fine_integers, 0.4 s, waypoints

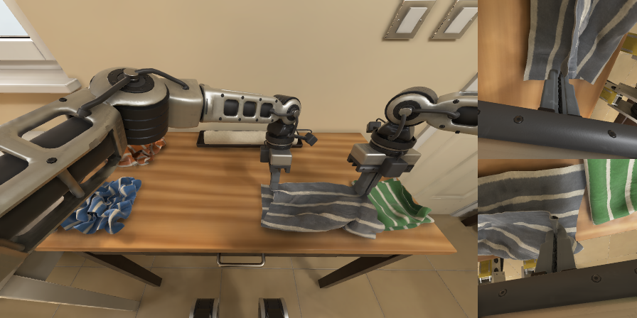R 361 -313 904, -19 -1 -98, -1 -100 1, 3. L 405 -101 865, -31 0 -95, -95 7 31, 2. Base. Head 0 46. Camera 121 0 1260, 70 0 -72, 0 -100 0
36091,-31271,90363,31139,-237,-3025,260,40458,-10077,86533,19760,-21190,-3099,179,0,0,0,-5,7986

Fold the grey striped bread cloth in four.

34712,-33660,91519,31131,-244,-3058,393,39363,-12242,87449,19753,-21190,-3088,9,-2,-2,0,-8,7986
